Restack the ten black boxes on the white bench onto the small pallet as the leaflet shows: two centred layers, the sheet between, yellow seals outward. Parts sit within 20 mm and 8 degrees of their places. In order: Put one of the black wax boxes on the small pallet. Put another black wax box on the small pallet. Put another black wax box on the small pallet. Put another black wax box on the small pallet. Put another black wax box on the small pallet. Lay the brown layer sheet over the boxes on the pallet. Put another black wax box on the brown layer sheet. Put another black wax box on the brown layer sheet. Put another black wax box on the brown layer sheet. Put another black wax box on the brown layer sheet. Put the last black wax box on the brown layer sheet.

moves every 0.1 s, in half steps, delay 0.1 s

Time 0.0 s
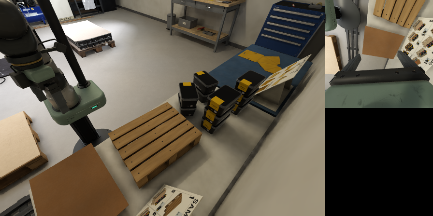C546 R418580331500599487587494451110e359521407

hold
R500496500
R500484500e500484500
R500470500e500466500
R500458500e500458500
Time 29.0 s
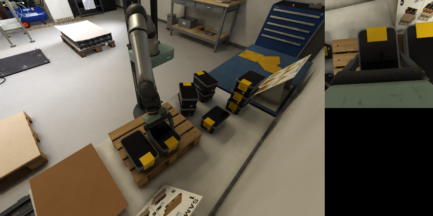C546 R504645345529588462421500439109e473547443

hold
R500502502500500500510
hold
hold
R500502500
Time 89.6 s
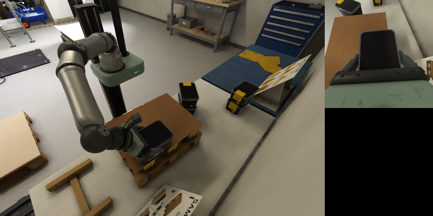C546 R493623328556571542560500420110e419563382

hold
hold
R500486500
R500470500
R500454500
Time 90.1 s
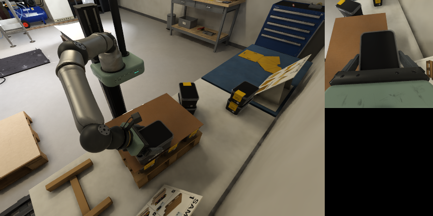C546 R493620328556571542560500420110e419562382

R502444502500502500500
R510440519500510500500
R519442536502522502500
R526460549504530502500
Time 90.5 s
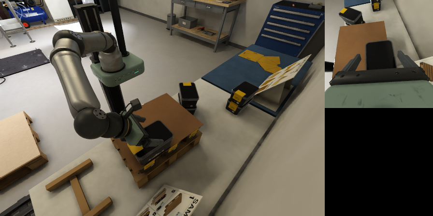C546 R495607332559572538553501415110e416550387

R531480557504534502500
R533492559504536502500
R531496559504538502500
R529500559504538500500
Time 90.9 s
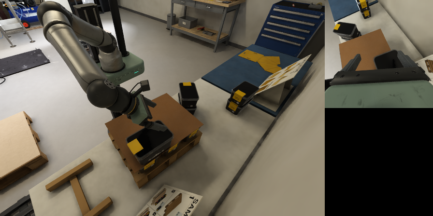C546 R502605345566572522527504404110e409533397

R531502559502536500500
R531502559504536502500
R531502559504536500500
R529504559504536500500
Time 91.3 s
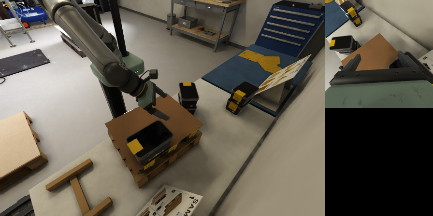C546 R509605358569572504499507400110e409520409

R529508559504538500500
R531510559504536500500
R529512559504536500500
R527514559504538500500
